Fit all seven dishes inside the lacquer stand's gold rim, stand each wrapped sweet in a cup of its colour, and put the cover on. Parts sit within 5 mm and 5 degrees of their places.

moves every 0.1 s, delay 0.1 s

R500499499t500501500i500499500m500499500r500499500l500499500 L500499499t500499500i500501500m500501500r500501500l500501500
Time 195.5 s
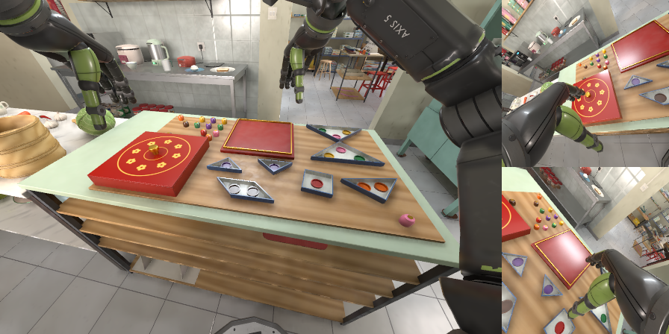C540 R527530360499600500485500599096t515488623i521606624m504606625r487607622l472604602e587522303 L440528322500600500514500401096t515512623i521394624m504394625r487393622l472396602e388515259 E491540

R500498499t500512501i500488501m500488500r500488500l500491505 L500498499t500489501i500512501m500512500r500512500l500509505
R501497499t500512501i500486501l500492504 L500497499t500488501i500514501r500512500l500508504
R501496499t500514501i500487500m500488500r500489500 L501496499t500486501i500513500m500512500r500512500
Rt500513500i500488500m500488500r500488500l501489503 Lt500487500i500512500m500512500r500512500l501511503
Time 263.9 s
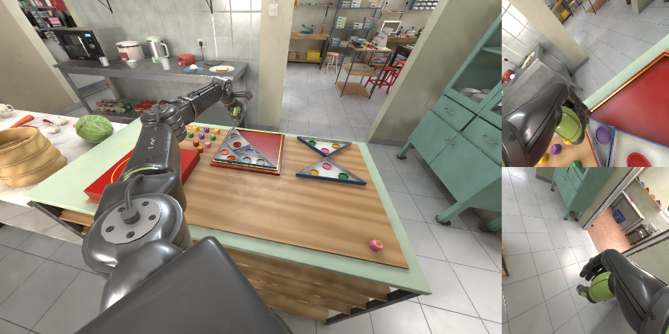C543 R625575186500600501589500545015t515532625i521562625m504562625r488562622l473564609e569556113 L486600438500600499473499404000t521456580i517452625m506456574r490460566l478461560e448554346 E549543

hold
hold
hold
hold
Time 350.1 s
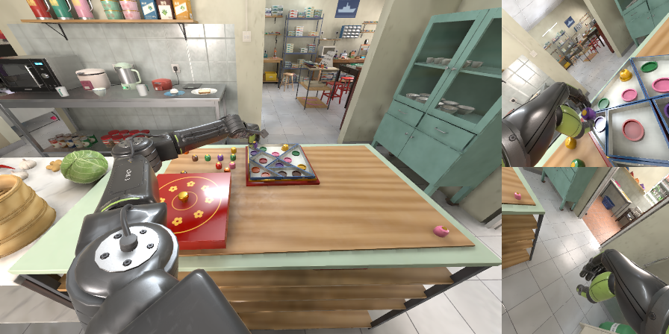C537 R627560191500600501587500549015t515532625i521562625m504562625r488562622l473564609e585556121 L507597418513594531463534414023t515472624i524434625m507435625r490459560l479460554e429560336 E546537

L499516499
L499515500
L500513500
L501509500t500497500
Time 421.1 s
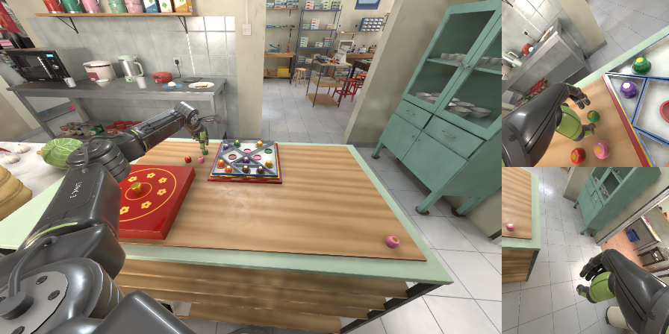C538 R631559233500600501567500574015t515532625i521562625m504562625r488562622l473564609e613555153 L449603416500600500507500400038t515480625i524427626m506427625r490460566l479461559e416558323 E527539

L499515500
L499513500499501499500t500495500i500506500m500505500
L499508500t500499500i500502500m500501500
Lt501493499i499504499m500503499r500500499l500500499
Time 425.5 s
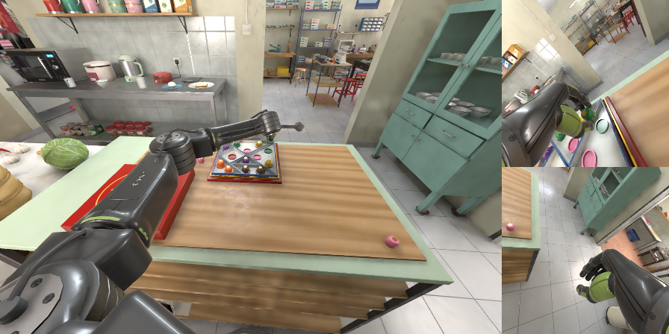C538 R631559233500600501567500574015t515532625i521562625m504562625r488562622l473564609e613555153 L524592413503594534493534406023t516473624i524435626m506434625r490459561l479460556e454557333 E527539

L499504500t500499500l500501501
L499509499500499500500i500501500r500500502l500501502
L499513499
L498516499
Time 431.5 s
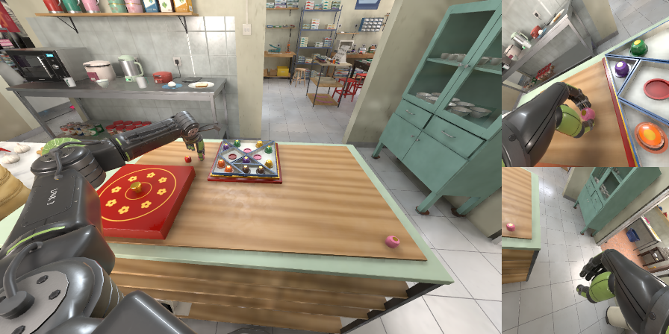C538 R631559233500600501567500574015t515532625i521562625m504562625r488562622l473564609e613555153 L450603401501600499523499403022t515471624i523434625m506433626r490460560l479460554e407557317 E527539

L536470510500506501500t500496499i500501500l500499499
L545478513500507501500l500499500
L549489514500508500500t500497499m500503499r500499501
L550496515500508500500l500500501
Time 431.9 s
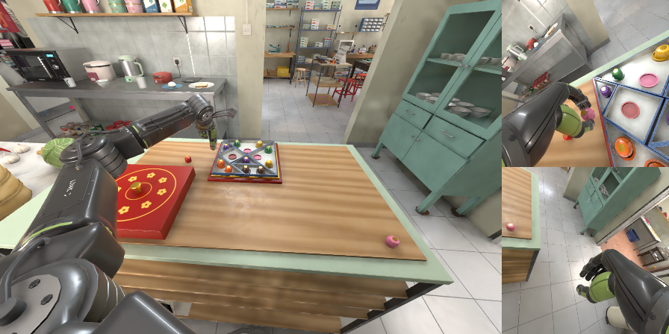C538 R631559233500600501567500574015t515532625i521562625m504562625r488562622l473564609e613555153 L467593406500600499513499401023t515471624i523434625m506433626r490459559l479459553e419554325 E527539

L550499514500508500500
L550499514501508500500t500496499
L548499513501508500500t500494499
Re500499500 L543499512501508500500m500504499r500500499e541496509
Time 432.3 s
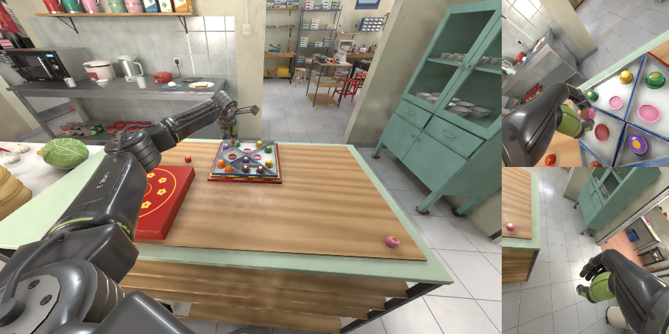C538 R631559233500600501567500574015t515532625i521562625m504562625r488562622l473564609e613555152 L489593412500600499501499400023t515471624i523434625m506433626r490458560l478460554e438554331 E527539

L533499509501506500500l500500499e532495505
L521498506501503500500t500494499i500502500r499499498
L509499503t500495499
Lt500496499m500503499r499500500
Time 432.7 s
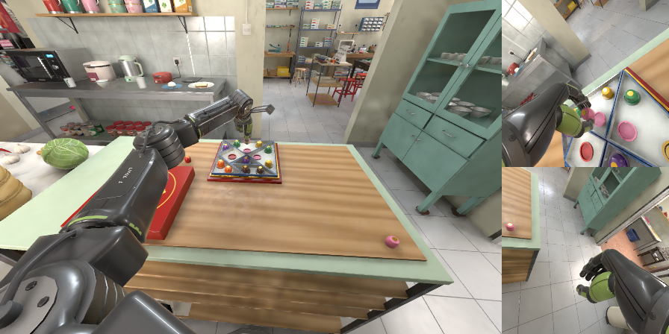C538 R631559233500600501567500574015t515532625i521562625m504562625r488562622l473564609e613555152 L500593415500600499495499400022t515471624i524434625m506433626r490458558l478460553e448553333 E527539

Lt500497500i500500499r500501501l501500501
Lt500498500m500502499r500501502
L499499499r500501502l501500502
Lt500498499r500500503l500501502
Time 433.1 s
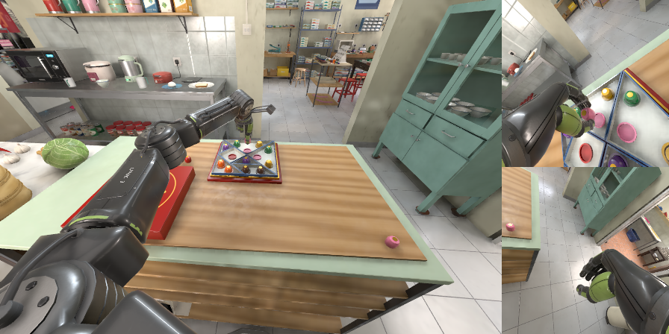C538 R631559233500600501567500574015t515532625i521562625m504562625r488562622l473564609e613555152 L500593415500600499495499400023t515472625i524433625m506433626r490459560l479460554e448553333 E527539

Ll500501502
Lt500497499
Lt500493499i500502500m500504499l501500500
Lt501491498i500503500m500505498r500500498l501499498
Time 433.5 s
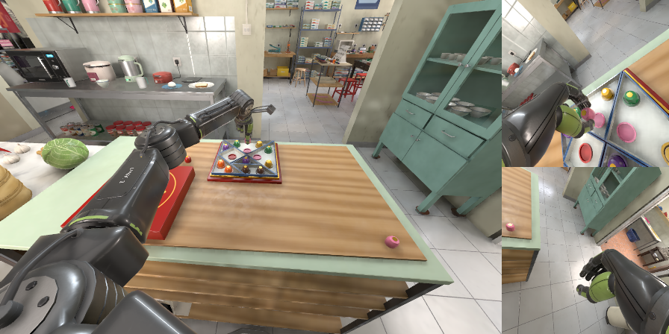C538 R631559233500600501567500574015t515532625i521562625m504562625r488562622l473564609e613555152 L500593415500600499495499400023t515471624i524434625m506433625r490459562l478461556e448553333 E527539

Lr500500497
L498498499t500493498l501499498
Lt500495499i499502500m500504499r500499497l500499498
Lt500496499i499501500m500503499r500499498
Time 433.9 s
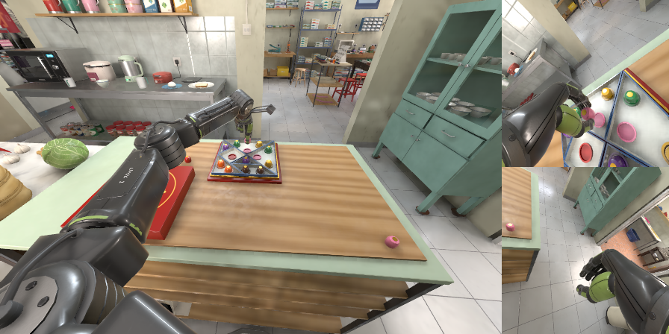C538 R631559233500600501567500574015t515532625i521562625m504562625r488562622l473564609e613555152 L499593415500600500495500400022t516471624i524434625m507433625r490458559l479459554e448553333 E527539

L499499499500501500500t500497499r500499500
Li500500499m500502499r500501502l500501501
L499503498t500497500l501501502
L499509496t500496499m500503499r500501502l501501502
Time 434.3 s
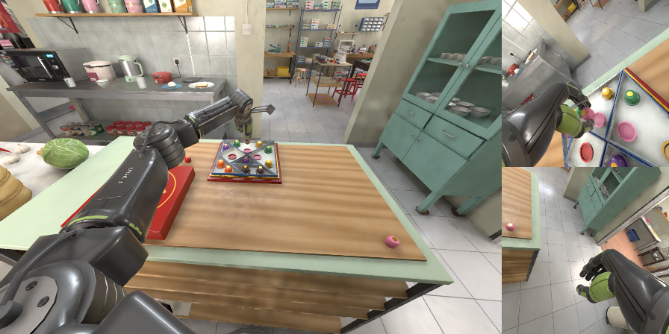C538 R631559233500600501567500574015t515532625i521562625m504562625r488562622l473564609e613555152 L499594414500600499494499400023t515471624i524433625m507433625r490459560l478460554e447553333 E527539

L499515496t500495499i500501500
L499519497i500502500r500499500
L498519499t500494499m500504499r500499499l500499499
L498515500r500499498
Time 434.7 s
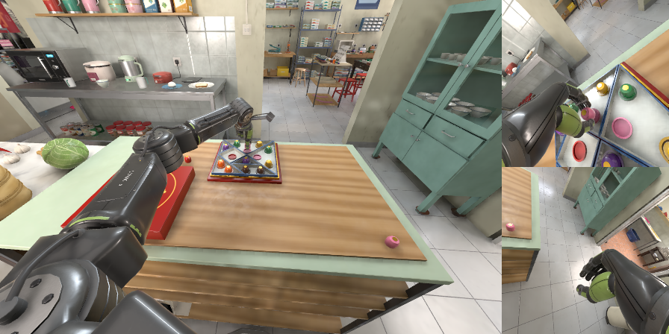C538 R631559233500600501567500574015t515532625i521562625m504562625r488562622l473564609e613555152 L499601413500600499494499400022t516471624i524434625m507433625r490458560l479460555e446557332 E527539

L499510499t500497500i500501500m500502500r500500499
Lt500501500i500499500m500500499r500501501l500501501
Lt500502500i500498500m500498500
Lt500503500i500497500m500497500
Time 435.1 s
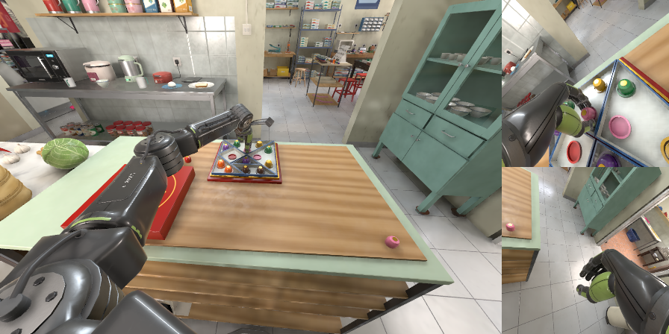C538 R631559233500600501567500574015t515532625i521562625m504562625r488562622l473564609e613555152 L499604413500600500494500400025t515472625i524433625m507432625r490459561l478460555e445558332 E527539

hold
L499499499i500501500
Lt500502500i500501500r500500502l501500502
Li500500501r500501503l501501502
Lr500501503l501501502
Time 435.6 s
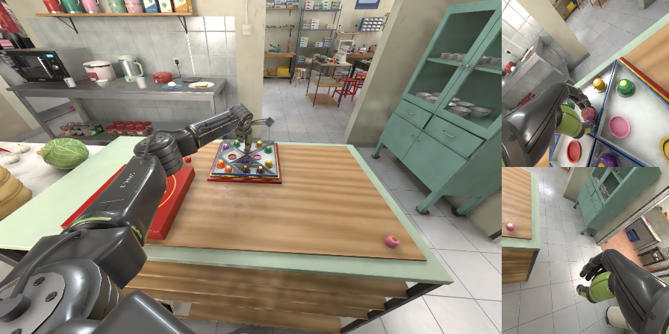C538 R631559233500600501567500574015t515532625i521562625m504562625r488562622l473564609e613555152 L499604413500600500494500400029t515475625i524432625m507430626r490459562l479461556e445558332 E527539

Li500499500r500500502l500500502
Lr500500502
hold
Ll500500501
L498494499t500504500i500496500m500497500r500500501
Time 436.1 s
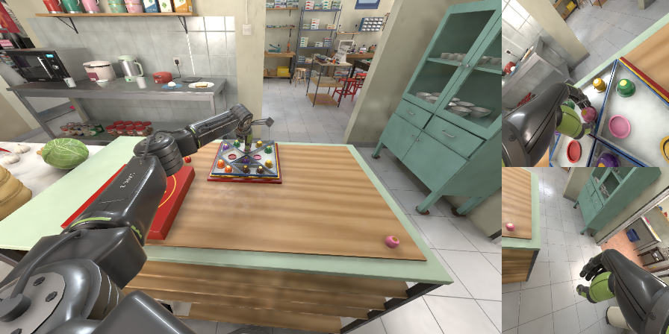C538 R631559233500600501567500574015t515532625i521562625m504562625r488562622l473564609e613555152 L499604413500600499494499400030t515476625i524431625m507430626r490460565l479461559e445558332 E527539

L497486499
L488478498
L475473495
L460477492500498500500
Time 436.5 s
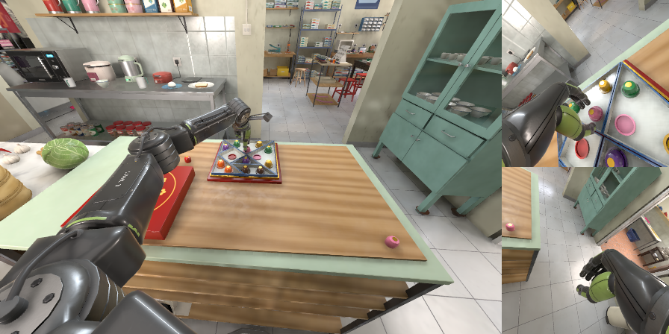C538 R631559233500600501567500574015t515532625i521562625m504562625r488562622l473564609e613555152 L494596412500600500494500400037t515479625i524427625m507427626r490460566l478461559e440555331 E527539

L450486490500497499500e456494489
L445495489500497499500e453497485
L443499488500497500500
L443500488499497500500
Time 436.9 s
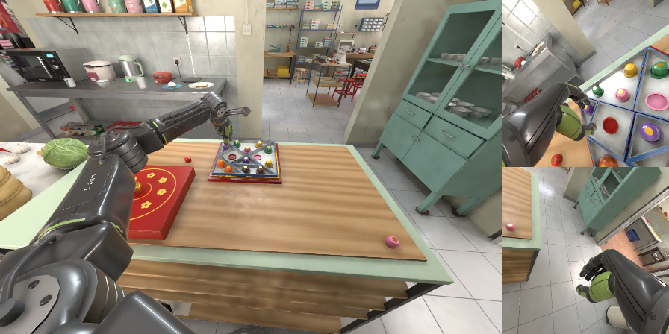C538 R631559233500600501567500574015t515532625i521562625m504562625r488562622l473564609e613555152 L472593408500600501499501400038t515479625i524427625m507427626r490460566l478461559e421554325 E527539

L443499489499497500500
L444499489500497500500
L444499489500497500500
L448504489499497500500
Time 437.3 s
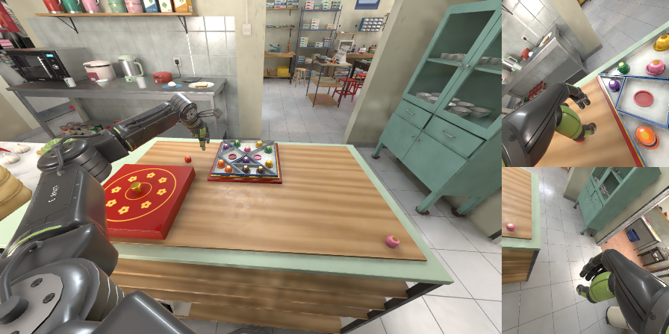C538 R631559233500600501567500574015t515532625i521562625m504562625r488562622l473564609e613555153 L447593404500600501504501400038t515479625i524427625m507427626r490460566l478461559e405555316 E527539

L455513491499498500500
L467519494500498500500
L482520496
L494515498
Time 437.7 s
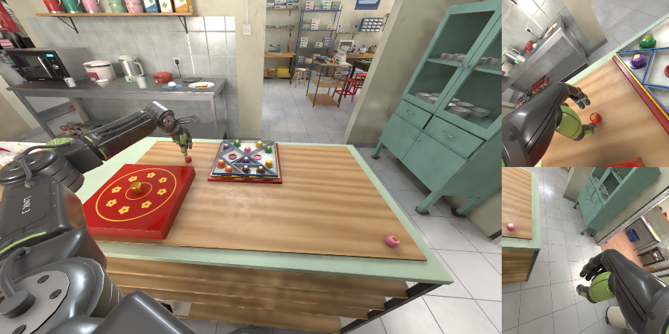C538 R631559233500600501567500574015t515532625i521562625m504562625r488562622l473564609e613555153 L433600401500600500507500400038t515479625i524427625m507427626r490460566l478461559e398556309 E527539

L499507500
hold
hold
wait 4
L502500500
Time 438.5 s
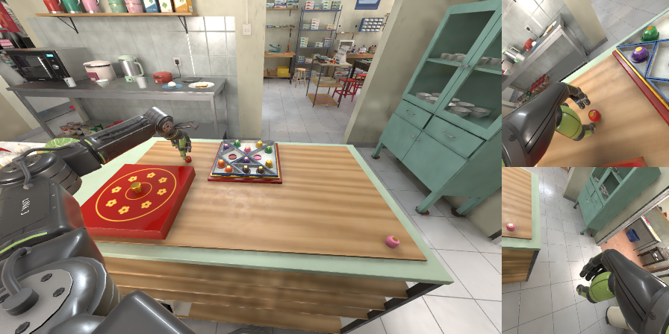C538 R631559233500600501567500574015t515532625i521562625m504562625r488562622l473564609e613555153 L432602401500600500507500400038t515479625i524427625m507427626r490460566l478461559e397557309 E527539

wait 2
L500499500
hold
L500500500
L500506501
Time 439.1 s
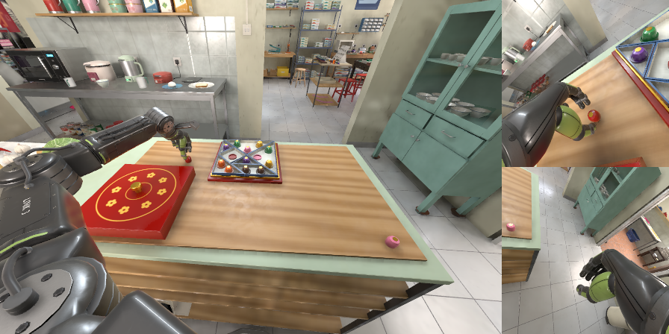C538 R631559233500600501567500574015t515532625i521562625m504562625r488562622l473564609e613555153 L433602401500600500507500400038t515479625i524427625m507427626r490460566l478461559e398557309 E527539

L500512501t500493500i500505500m500506500
L500515501
L499515501t500494500i500505500m500506500
L499509501i500501500m499501500
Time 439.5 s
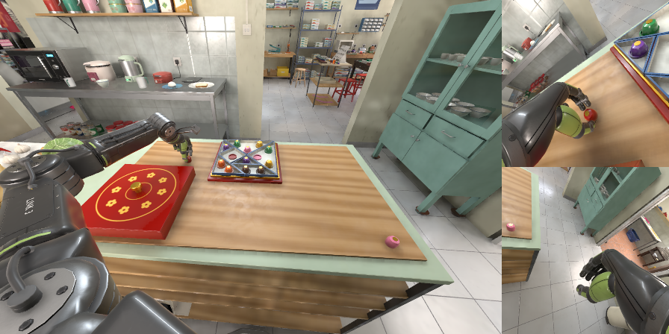C538 R631559233500600501567500574015t515532625i521562625m504562625r488562622l473564609e613555153 L433608401500600500507500400026t515473625i524432625m507433626r490460566l478461559e398558309 E527539

L500503500t500494499i499503500m499503499r500500499
Lt501490497i499505499m500505498r500500497l501500497
Lm500505498
Lt500493498r500500497
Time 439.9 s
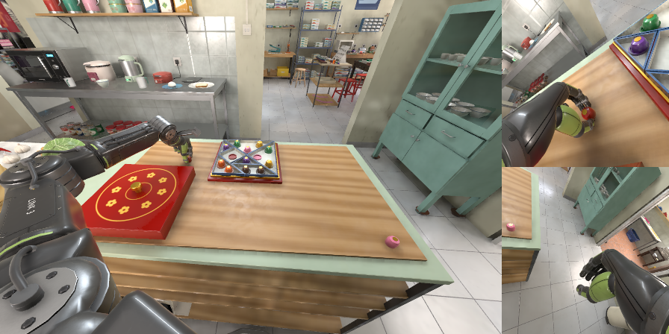C538 R631559233500600501567500574015t515532625i521562625m504562625r488562622l473564609e613555153 L432609401500600500507500400022t515470624i524433625m506434625r490460564l479461557e398558309 E527539

Lt500494499m500504499r500500497l501500498
L500498500r500500497l500500498
L501491500i500503499r500500497l500500498
L503483500m500503499l500499498e500493501
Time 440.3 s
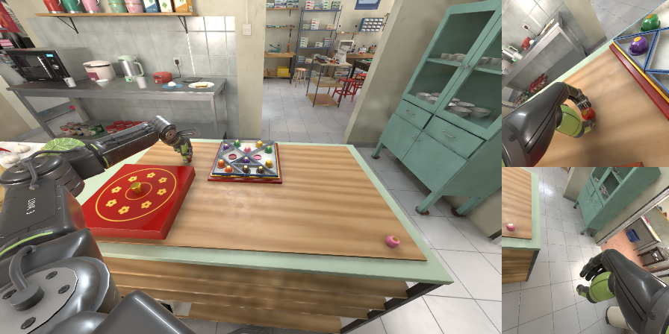C538 R631559233500600501567500574015t515532625i521562625m504562625r488562622l473564609e613555153 L433608401500600500507500400022t515471624i524434625m506434625r490460560l479461555e398558309 E527539

L511475500t500495499i500502500r500499499
L522469501t500496499i500501500m500502500l500499500
L535471502
L543477502t500497499r499499501l500500501
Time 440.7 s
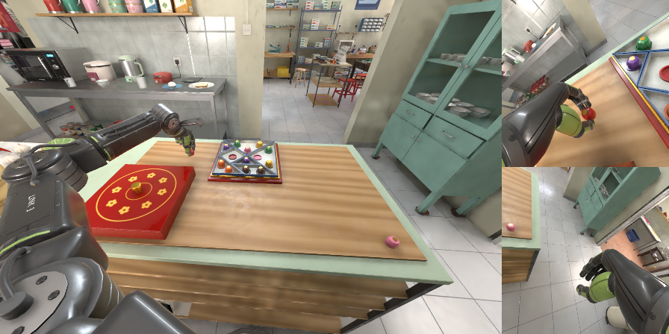C538 R631559233500600501567500574015t515532625i521562625m504562625r488562622l473564609e613555153 L441596402500600500507500400023t515471624i524433625m506434626r490459559l479460554e402555313 E527539

L549487502t500498499m500502499r499500502l500500502
L550495502t500498500i499501500r500500502
L550499502r500500502l500501502
L549500502t501495499e530498519
